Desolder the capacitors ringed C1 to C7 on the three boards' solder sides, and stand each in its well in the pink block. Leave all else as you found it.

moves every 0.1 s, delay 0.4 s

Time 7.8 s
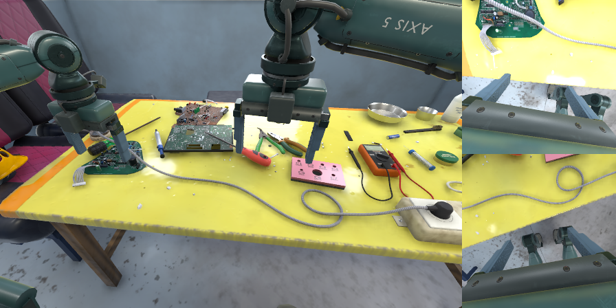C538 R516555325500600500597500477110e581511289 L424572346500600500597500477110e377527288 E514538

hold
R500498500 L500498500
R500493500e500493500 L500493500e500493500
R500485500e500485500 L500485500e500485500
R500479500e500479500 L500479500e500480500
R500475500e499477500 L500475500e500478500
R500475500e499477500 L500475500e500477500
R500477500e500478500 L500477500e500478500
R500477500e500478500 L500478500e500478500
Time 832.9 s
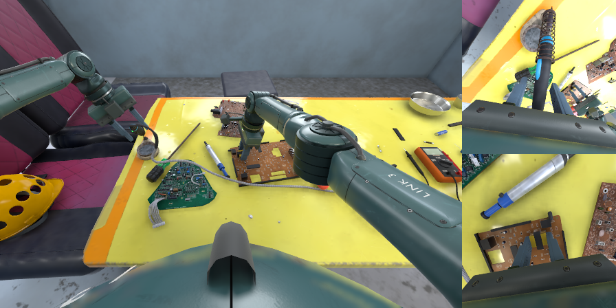C548 R512641372484599495483502598029e538563306 L433608367539592497577469556046e395547296 E500548

R501467499 L503470495502503499530
R500462500 L516470491503505497500
R502460498 L528471487504508496500
R504460496500501500500 L537471484505510496500
R513463490500504500500 L541471482505510495500
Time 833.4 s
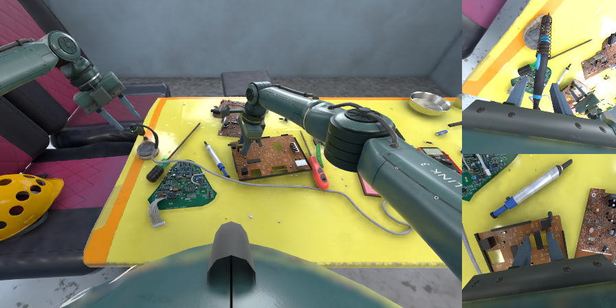C548 R509628372483598495482501598029e552554310 L426593366539592498577469555047e390539292 E500548

R523467482499507499500 L542471482505510495500
R531470476499509499500e553480492 L540472483505510495500e500490501
R536471471500511499500e555479486 L539473483505510495500e502489500
R539472470500512498500 L531477486504508496500e502492501
R540472469499512498500 L522484490503506497500
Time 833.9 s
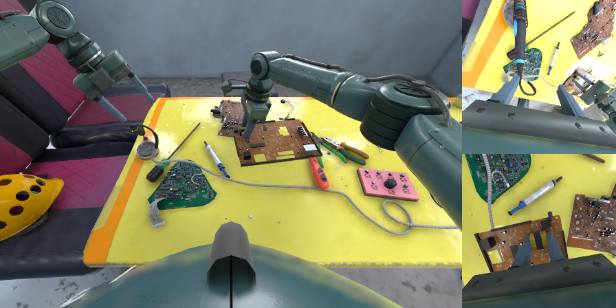C548 R511610370483599496485501599029e564546311 L442579359545589499582460541076e387536290 E500548

R539473470499512499500 L513491495502504498500
R537475471499511499500
R531479476499509499500
R521485483499506499500
R512491491499504499500
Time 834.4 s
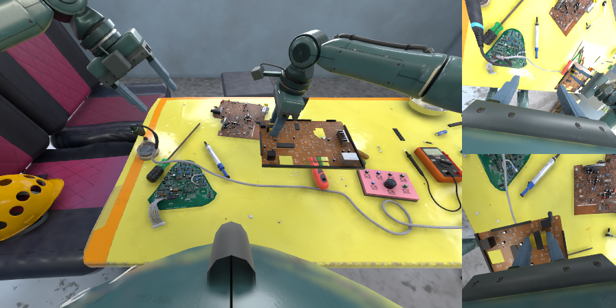C548 R535596354485599502509500600029e600537300 L463568352551586498584451523076e391534293 E500548

R505496496
hold
R500500500499500499500
hold
hold
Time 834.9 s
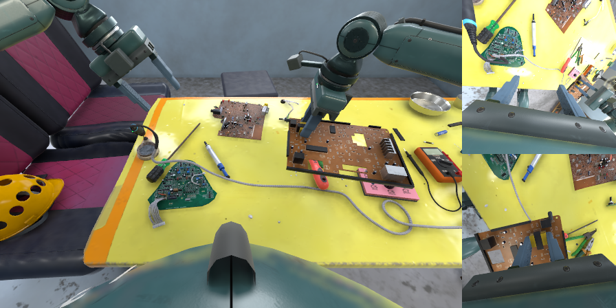C548 R547587345485599504522499598029e610535292 L464568351551586498584450522076e391534293 E500548

hold
R501499500499500499500
hold
hold
hold
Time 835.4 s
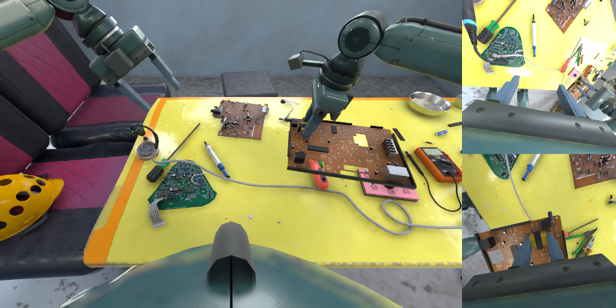C548 R544585344486599503522500598029e608533292 L461565350552586499584450523076e388532291 E500548

R499496500500500502500
R499493500501500505500
R499489500502500509500
R499486501503500513500e515502485
R499483501503500516500e516502483
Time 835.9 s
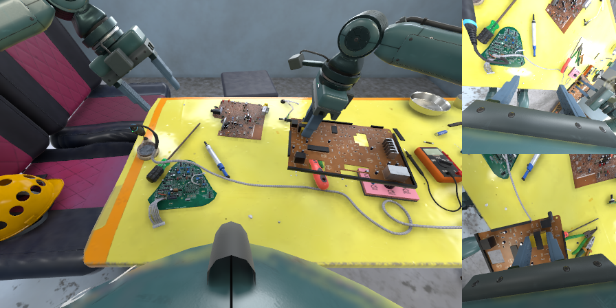C548 R544585344486599503522500598029e608533292 L461565350552586499584450523076e388532291 E500548

R498481501504500517500e516504482
R498481501504500517500e515505482
R498480501503500517500
R499481501503500517500 L502499499501500499500
R499480501504500518500 L504499499502500497500
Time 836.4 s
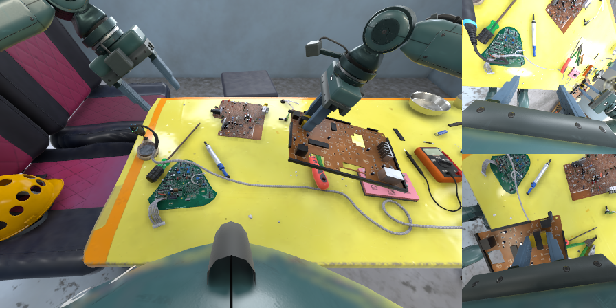C548 R544579345466594508522500598029e614534286 L461565350552586499584450523076e388532291 E500548

R499480501504500518500 L509497499504500494500
R500480501504500517500 L514495498507500491500
R500480501503500517500 L518494498510500489500
R500480500503500518500 L520493498512501487500
R500480500504500518500 L521492497512501486500
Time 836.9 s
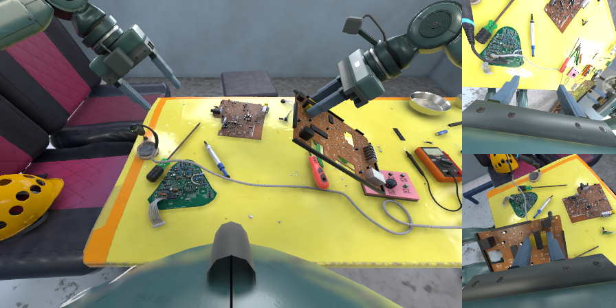C548 R542569345437576515522500598029e621537277 L462565350553585500583448522076e388532291 E500548

R500480500504500517500 L521492497512500486500
R501480500504500517500 L521491497512500486500
R501480501504500518500e503506492 L521491497511501487500e494509493
R501479501504500518500e502508494 L520491497511501487500e496508494
R501479500503500517500e500515495 L517492497510500488500
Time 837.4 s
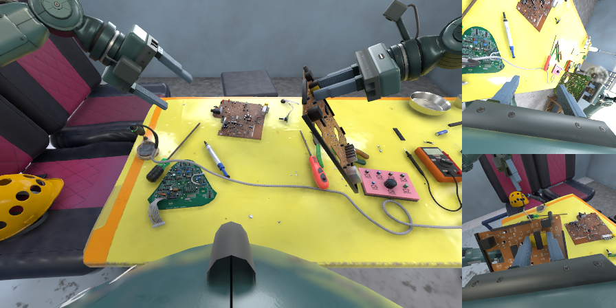C548 R542559346415549520522500597029e624542270 L471561349570570514570429510076e383537286 E500548

R502479500503500518500e498522496 L513494497508500491500
R502480500504500518500e496524498 L509496498505500494500
R502480500504499518500e494527499 L504498499502500497500
R502479500504499518500e491529501
R503479500504500518500e488532501
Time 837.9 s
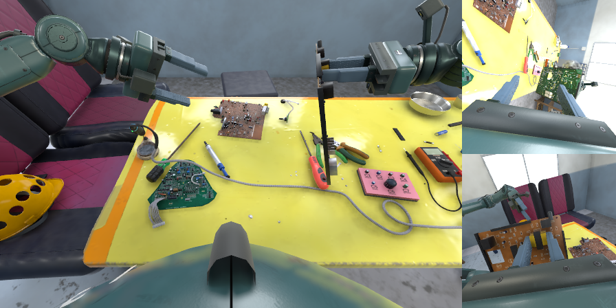C548 R542548346404517522523500597029e625548266 L482557348584547526550414494076e381543283 E500548

R503479500504500518500e484535502
R503479499503500519500e480537504
R503480499504500519500e477536505
R504480499504500518500e475534506 L500500500
R503480500504500518500e472531507
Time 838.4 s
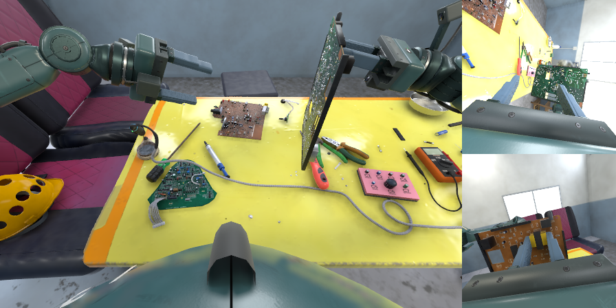C548 R543535346405479522523500597029e620567266 L484556347587541528546412490076e381544282 E500548

R498483500503500516500e471528508
R492487500502500513500e470525509
R482492500501500508500e469522509
R474496500501500504500e469519510
R469498500500500502500e468517510
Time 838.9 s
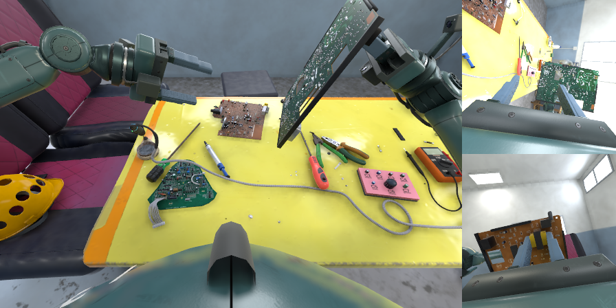C548 R544526346416450519523500597029e609581268 L484556347587542528546412490076e381544282 E500548

R467499500e468514509
R466499500e467512508
R468499500e472509508
R469499500e479505507
R471499500e484502506
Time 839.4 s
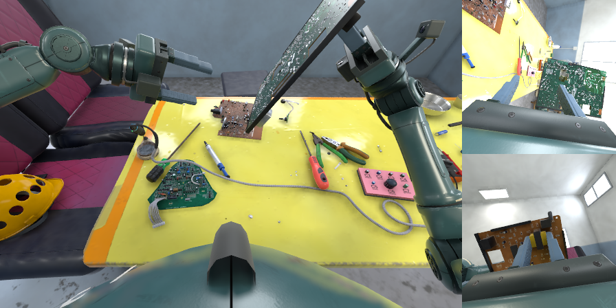C548 R534522346423439518523500597029e593592273 L484556347587542528546412490076e381544283 E500548

R478499500e489501505
R486500500e493501503
R493500500e497501501
Re499500500
R500499500500499501500
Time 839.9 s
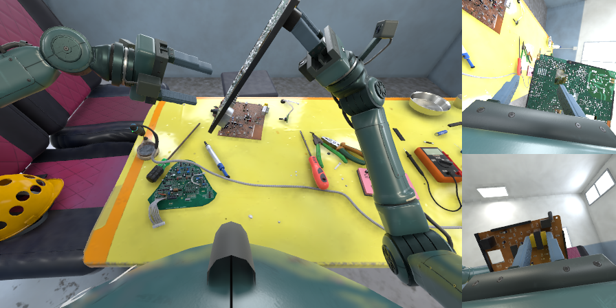C548 R517522346423439518523500597029e579597277 L484556347587542528546412490076e381544282 E500548

R501499500
hold
hold
hold
hold
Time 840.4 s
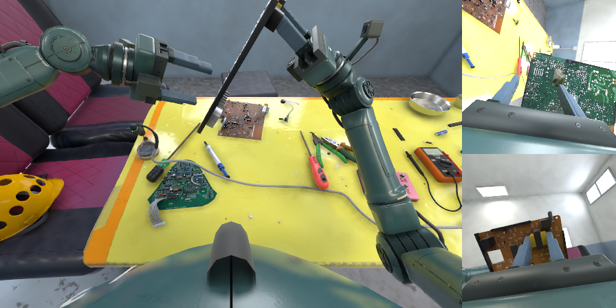C548 R513522346423439518522500597029e578597278 L484556347587542528546412490076e381544282 E500548

hold
hold
hold
hold
L504501501
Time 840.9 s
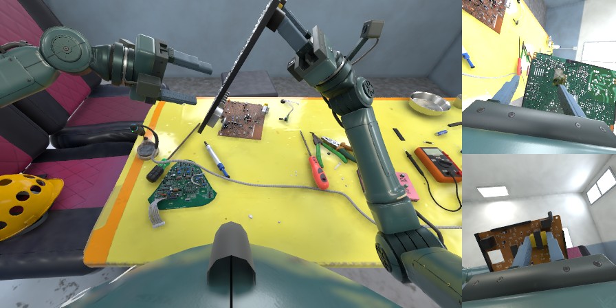C548 R513522346423439517522500598029e578597278 L484556347587542528546412490076e381544282 E500548

L508502503
L514504505
L518505507
L518505507499500500500
L516505506
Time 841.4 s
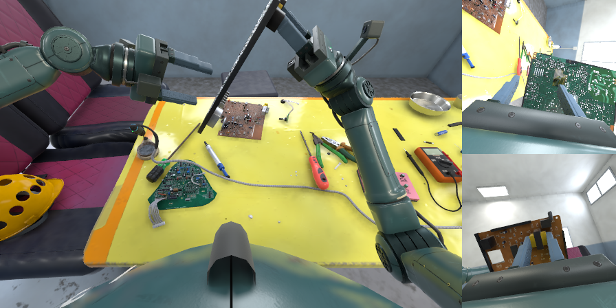C548 R513522346423439517522500598029e578597278 L485556347587541528546412490076e382544284 E500548

L513505505
L510505503
L506503502
L504502501
hold
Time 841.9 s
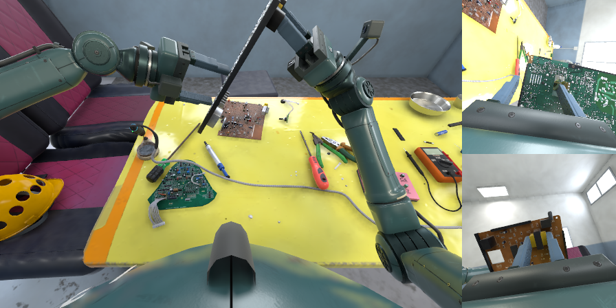C548 R513522346423439517522500598029e577597278 L494559351587542527546412490076e388545290 E500548

hold
hold
L500500500500501500460
L500500500500501500460
L500500500500500500460
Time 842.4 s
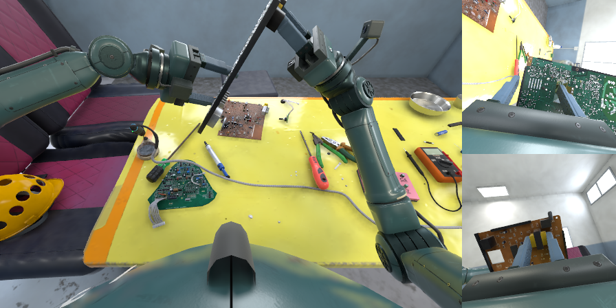C548 R513522346423439517522500598029e578597278 L497560352587542527546412490076e389546291 E500548

L500499500500500500460
L500499500500500500490
L500499500500500500490
L500499500500500500490
hold
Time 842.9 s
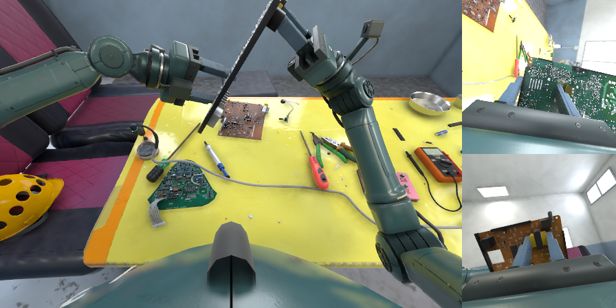C548 R513522346423439517522500598029e578597278 L497560352587542527546412490063e389546291 E500548

hold
R500500500499500501500
hold
hold
R499500500500500500514
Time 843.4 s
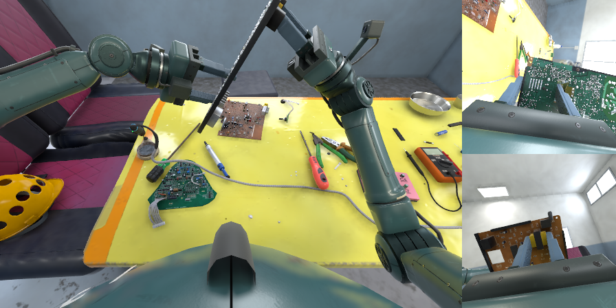C548 R513522346423438517522500597029e577597278 L497560352587542527546412490062e389546292 E500548

hold
hold
hold
R501501499
R504503499
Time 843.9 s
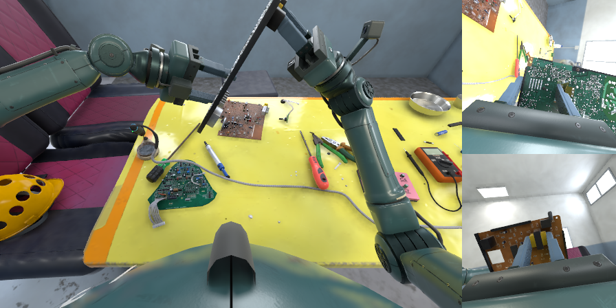C548 R513522346423438517522500597035e577597278 L497560352587542527546412490062e389546292 E500548

R508506498
R515511497
R520516496500500500511
R523519496498501499500
R524519496497502497500e521502482
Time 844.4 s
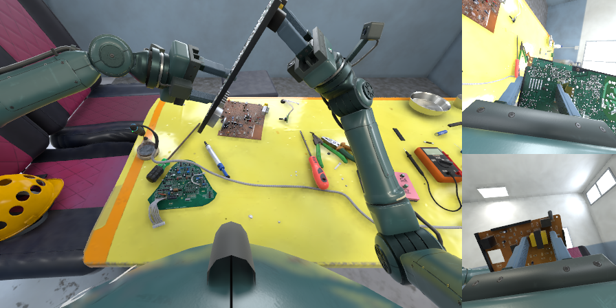C548 R514523346423438518522500597043e578598277 L497560352587542527546412490062e390546292 E500548

R523518498494503494500
R523517500490504491500
R522517502488504490500
R522517502487504489500 L501500499
R522517502486505489500 L501502500500499501500
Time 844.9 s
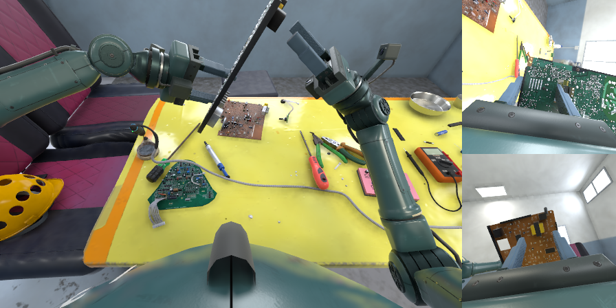C548 R525532344422441521524503597054e587599268 L497560352587542527546412490062e389546292 E500548

R522517502487505488500 L501504500500498503500
R522518502487505488500 L502509501500498508500
R522518502487505488500 L503515502500497512500
R523518501486505489500e533464483 L503519502501495515500
R523518502486505489500e530461485 L503521502501495516500e512480510
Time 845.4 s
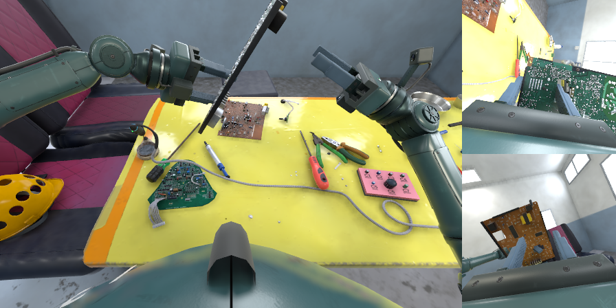C548 R538541345415466540535520592054e608589257 L497561352586544528548413490062e390545292 E500548

R523518502487505488500e526460486 L503521502501495517500
R523518501487505488500 L503521502501494517500
R523518500487505488500 L502521502501494516500
R524518500486505489500 L502520502501495516500
R524518501486505489500 L502520502501495516500
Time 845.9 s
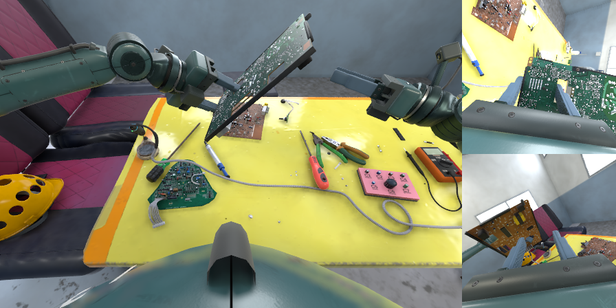C548 R550551346415497553549533581054e624570249 L499571353569564534570429493062e396535298 E500548

R524518500487505488500 L503520501501495517500
R523519500487505488500 L503519501501495517500
R522519500486505488500 L503519501501495516500
R517520500486505489500 L502519501501495516500
R510522500486505489500 L502519502501495516500e535495509
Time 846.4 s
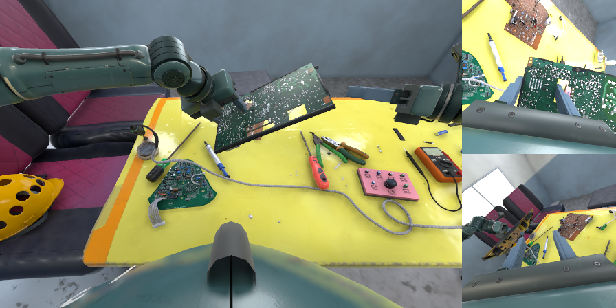C548 R563562346423529558564539566054e631551244 L500583354540582542590456500062e409530305 E500548

R503524500486506489500 L502520504501496515500
R499525501486506489500 L502523508501496513500
R497525501486506489500 L501528515500497509500
R498525501486506489500 L501533523500498505500
R498524500487506489500 L501537529
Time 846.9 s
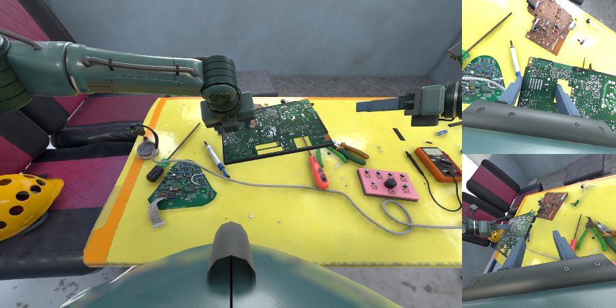C548 R572573346439558553578538549054e631550248 L501594355507588546599488509062e428528310 E500548

R497524499487506489500 L500540532e516526500
R497524499486506489500 L500539532
R498524500485506489500 L500535530500501499500
R498524500486506489500 L501526522
R498524499486506489500 L501517515
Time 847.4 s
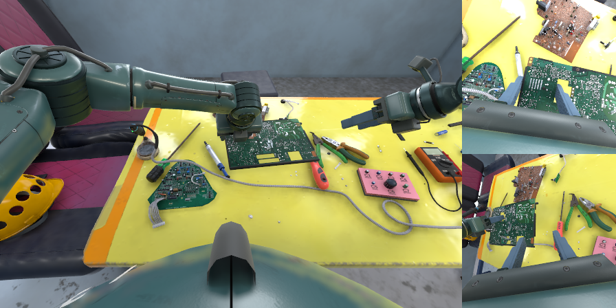C548 R572586347459581541590530530054e626557259 L502612367493588547599501513062e441540312 E500548

R498523498486506489500 L501507507
R498523499486505489500
R498521499487505490500
R498519499488505491500
R499514499491504492500
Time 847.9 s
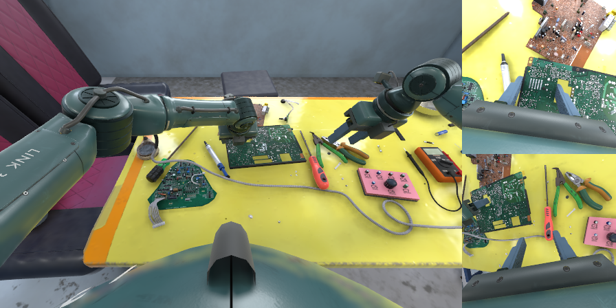C548 R571599346481596521598516513054e618562273 L502626379493588547599501513062e450550310 E500548

R499509499494503495500
R499504499
hold
R500500500
hold
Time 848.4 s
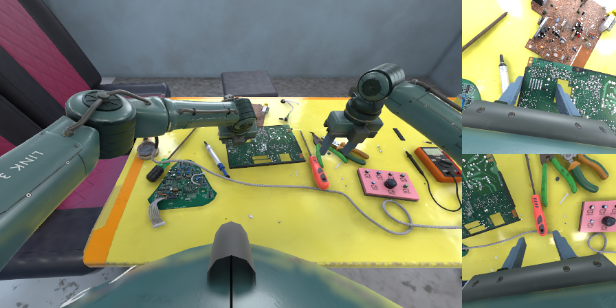C548 R570609346499600501600501502054e610564283 L502627379493588547599501512062e450550310 E500548

hold
hold
hold
hold
hold
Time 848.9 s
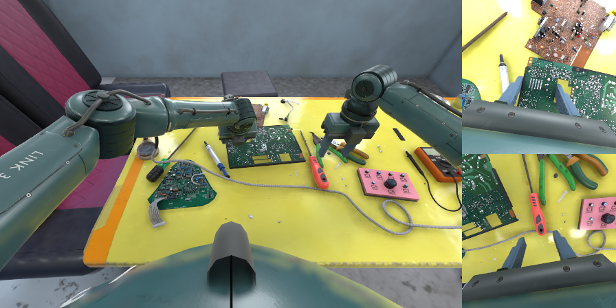C548 R570609346500600500600500502054e609565283 L502627379493588547599501512062e450550310 E500548

hold
hold
hold
hold
hold
